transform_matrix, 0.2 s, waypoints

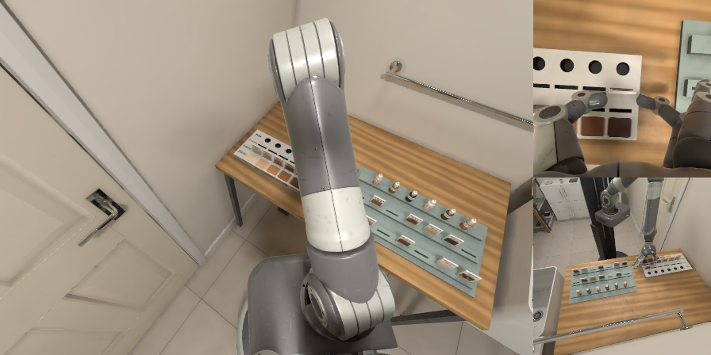R 557 -115 73, 32 -26 -91, -63 -78 1, 45, tips 0 -35 158, 30 121 161, 0 33 161, -30 121 160. Base. Camera 11 150 893, 54 -5 -84, -9 -100 0
matrix: 0.712 -0.627 0.316 0.557 -0.568 -0.779 -0.265 -0.115 0.412 0.009 -0.911 0.073; gripper: 0.045; thumb: 0.000 -0.035 0.158; index: 0.030 0.121 0.161; middle: 0.000 0.033 0.161; ring: -0.030 0.121 0.160
base: 0.000 0.000 0.000

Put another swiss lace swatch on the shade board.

matrix: 0.712 -0.627 0.316 0.552 -0.568 -0.779 -0.265 -0.112 0.412 0.009 -0.911 0.099; thumb: 0.000 -0.036 0.158; index: 0.030 0.124 0.157; ring: -0.030 0.124 0.157
